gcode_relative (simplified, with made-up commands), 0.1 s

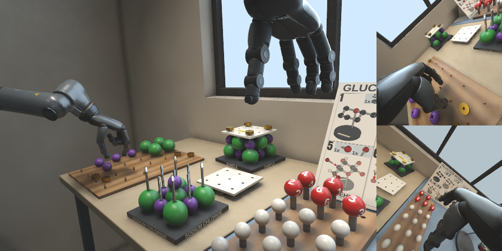R 502 -341 292, 0 0 -100, 100 0 0, 96, tips 17 -13 122, 29 106 123, 6 107 125, -18 107 121. L 460 234 90, -1 -1 -100, -98 19 0, 21, tips 17 -20 123, 26 -73 125, 6 -44 75, -13 -40 67. Base. Camera 174 -570 329, 57 80 -20, 80 -59 -8

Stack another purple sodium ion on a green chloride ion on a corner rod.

T2 G91 G1 X-1.3 Y21.7 Z-4.6 A0.0 B0.2 C1.5 S21.5
